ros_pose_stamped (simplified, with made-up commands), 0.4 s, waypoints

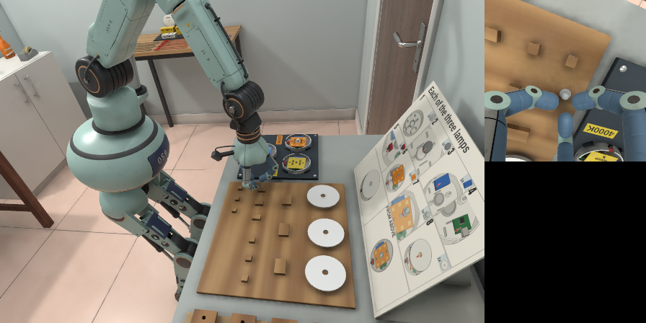R 415 -149 28, 0 -1 -100, 16 99 -1, 18, tips 0 -17 133, 15 9 133, -15 9 133. Base. Camera 596 -784 617, -25 75 -61, 97 20 -14
pose: {position: {x: 0.4153, y: -0.1489, z: 0.0282}, orientation: {x: -0.082, y: -0.997, z: 0.003, w: 0.001}}
gripper: {position: 0.0182}
thumb: {thumb_x: 0.0000, thumb_y: -0.0171, thumb_z: 0.1327}
index: {index_x: 0.0146, index_y: 0.0087, index_z: 0.1327}
middle: {middle_x: -0.0148, middle_y: 0.0088, middle_z: 0.1328}
base: {forward: 0.0000, left: 0.0000, turn_left: 0.000}

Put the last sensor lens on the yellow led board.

pose: {position: {x: 0.4137, y: -0.1489, z: 0.0055}, orientation: {x: -0.081, y: -0.997, z: 0.000, w: -0.001}}
gripper: {position: 0.0185}
thumb: {thumb_x: 0.0000, thumb_y: -0.0175, thumb_z: 0.1325}
index: {index_x: 0.0148, index_y: 0.0089, index_z: 0.1329}
middle: {middle_x: -0.0151, middle_y: 0.0089, middle_z: 0.1330}
base: {forward: 0.0001, left: -0.0002, turn_left: 0.000}
